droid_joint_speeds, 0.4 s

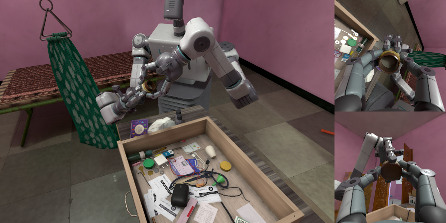R joints 58 -10 -9 82 122 -61 9, 699 90 342, -1 74 67, 98 -11 14, 33, tips 0 -25 144, 12 24 146, -12 27 146. L joints 93 28 -31 96 88 -97 146, 703 100 350, 22 -68 -70, -16 -73 66, 34, tips 0 26 145, 12 -23 146, -12 -26 147. Torso joints 108. Camera 1211 411 673, -74 -34 -58, -41 91 -3

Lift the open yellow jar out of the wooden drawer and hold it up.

[0.00, 0.00, 0.00, 0.00, 0.00, 0.00, 0.00, 0.85, 0.000, -0.025, 0.023, 0.000, 0.018, 0.014, 0.000, 0.017, 0.012, 0.00, 0.00, 0.00, 0.00, 0.00, 0.00, 0.00, 0.69, 0.000, 0.072, 0.026, 0.000, -0.055, 0.018, 0.000, -0.061, 0.019, 0.000]
